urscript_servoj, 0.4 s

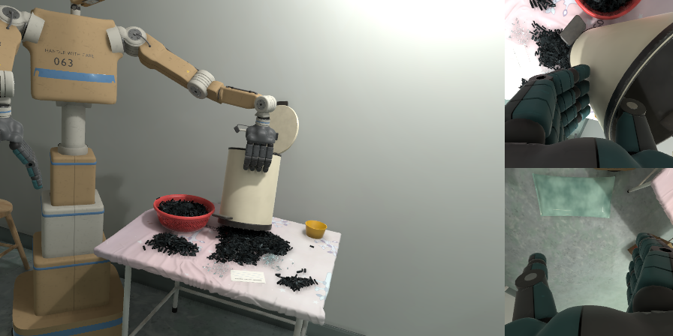R joints 51 13 54 15 -103 -83, 663 -241 1044, 0 0 -100, 0 100 0, 156, tips 0 -96 181, 43 93 184, 14 93 184, -14 93 184, -43 93 184. L joints 38 53 36 42 -90 -55, 512 682 1020, -2 0 -100, -91 42 2, 0, tips 0 17 180, 43 -8 182, 14 -8 182, -14 -8 182, -43 -8 182. Torso joints 714. Camera 1938 -163 1472, -83 48 -27, 47 87 13
servoj([0.8845, 0.2306, 0.9483, 0.2625, -1.8030, -1.4527]) # right
rq_move(0) # right
set_thumb([0.000, -0.096, 0.181]) # right
set_index([0.043, 0.093, 0.184]) # right
set_middle([0.014, 0.093, 0.184]) # right
set_ring([-0.014, 0.093, 0.184]) # right
set_little([-0.043, 0.093, 0.184]) # right
servoj([0.6589, 0.9172, 0.6275, 0.7381, -1.5660, -0.9527]) # left
rq_move(255) # left
set_thumb([0.000, 0.017, 0.180]) # left
set_index([0.043, -0.008, 0.182]) # left
set_middle([0.014, -0.008, 0.182]) # left
set_ring([-0.014, -0.008, 0.182]) # left
set_little([-0.043, -0.008, 0.182]) # left
set_torso([0.714])

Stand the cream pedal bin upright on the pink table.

servoj([0.8819, 0.2328, 0.9514, 0.2652, -1.8038, -1.4532]) # right
servoj([0.6782, 0.9011, 0.6435, 0.6743, -1.6108, -0.9679]) # left
set_thumb([0.000, -0.006, 0.169]) # left
set_index([0.043, -0.001, 0.179]) # left
set_middle([0.014, -0.001, 0.179]) # left
set_ring([-0.014, -0.001, 0.179]) # left
set_little([-0.043, -0.001, 0.179]) # left
